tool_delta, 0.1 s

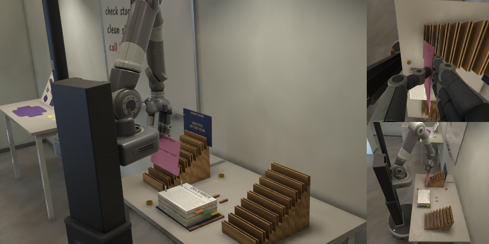R -142 601 1837, -3 100 -2, 82 4 56, 0, tips 0 -4 170, 30 15 190, 0 15 190, -30 16 190. Base. Camera 861, -2 28 96, 100 6 0

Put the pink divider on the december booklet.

R461502497518500501500t500512493i500496499m500495499r500497500 B500500500
